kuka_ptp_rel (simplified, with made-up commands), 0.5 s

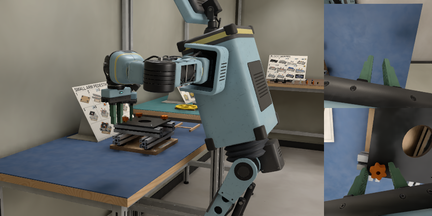R joints 102 1 -91 78 -96 88 144, 469 62 142, 0 -1 -100, -92 -39 1, 46. L joints 114 94 -92 134 92 -93 26, 302 414 212, 0 0 -100, 23 97 0, 22. Torso joints 467. Base. Camera -474 1698 525, 41 -89 -17, -91 -42 1

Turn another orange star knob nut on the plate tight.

R: PTP_REL {A1 1.82, A2 -0.08, A3 -2.20, A4 0.41, A5 1.71, A6 -1.85, A7 -60.45}
L: PTP_REL {A1 0.13, A2 0.04, A3 0.14, A4 0.04, A5 0.11, A6 -0.12, A7 0.00}
